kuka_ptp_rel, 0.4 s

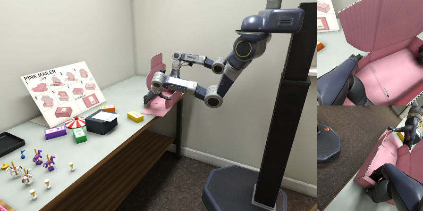R joints 10 53 -22 44 42 -95 -92, 579 -164 812, 4 -21 -98, -14 97 -22, 4, tips 16 39 123, 21 57 125, 5 58 123, -12 58 120, -27 56 109. L joints -17 33 33 73 18 -81 0, 573 100 822, -19 -58 -79, -97 2 22, 96, tips 15 36 106, 20 -129 107, 4 -131 108, -13 -130 104, -30 -124 85. Torso joints 573. Base. Camera -23 1152 1324, 45 -79 -41, -87 -49 -2

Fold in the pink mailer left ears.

R: PTP_REL {A1 -1.05, A2 -0.18, A3 -1.45, A4 -1.00, A5 -2.19, A6 1.94, A7 0.73}
R: GRIP(0.2)
R: SET_thumb({thumb_x 0.5, thumb_y 2.5, thumb_z -1.9})
R: SET_middle({middle_x -0.2, middle_y 0.4, middle_z 1.1})
L: PTP_REL {A1 0.15, A2 0.32, A3 -0.05, A4 -0.63, A5 -0.15, A6 0.19, A7 -0.07}
L: SET_index({index_x 1.2, index_y -0.5, index_z -0.4})
